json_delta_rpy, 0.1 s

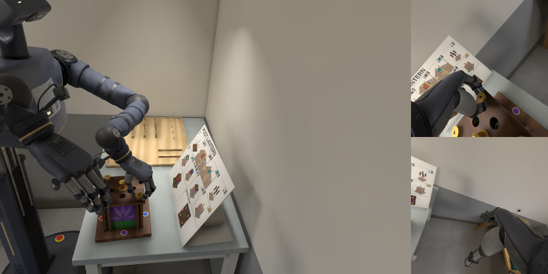R 400 -421 417, 0 0 -100, 97 -26 0, 96, tips 15 -12 123, 21 106 124, 4 106 125, -13 107 122, -28 104 102. L 454 -151 173, -1 -2 -100, -99 13 0, 23, tips 15 -28 124, 23 -65 125, 7 -66 125, -10 -41 66, -21 -39 60. Base. Camera 615 -836 817, 5 87 -50, 99 1 11

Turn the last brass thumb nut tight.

{"left": {"rotation": {"roll": -0.2, "pitch": -0.1, "yaw": -0.7}, "grip": 0.18, "thumb": {"thumb_x": 0.1, "thumb_y": -1.6, "thumb_z": 0.0}}}
